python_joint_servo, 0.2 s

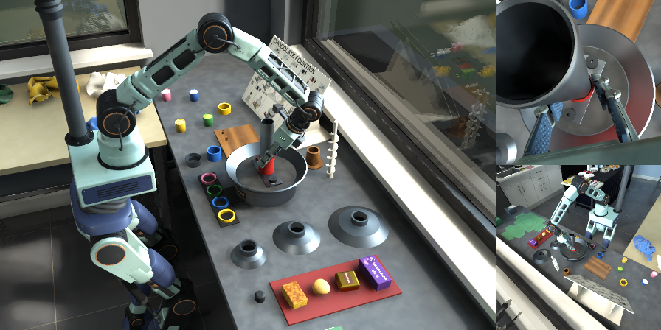R joints 8 48 -12 88 27 73 22, 483 -39 897, -30 40 -86, 81 59 -1, 51. Torso joints 371. Base. Camera -76 -1336 1971, 28 74 -62, 94 -35 0
arm.servo_j([0.132, 0.837, -0.209, 1.539, 0.474, 1.269, 0.381])
arm.gripper.move(0.051)
torso.move(0.371)
base.move(0.000, 0.000, 0.000)

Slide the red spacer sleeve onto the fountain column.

arm.servo_j([0.132, 0.841, -0.208, 1.543, 0.476, 1.257, 0.377])
arm.gripper.move(0.042)
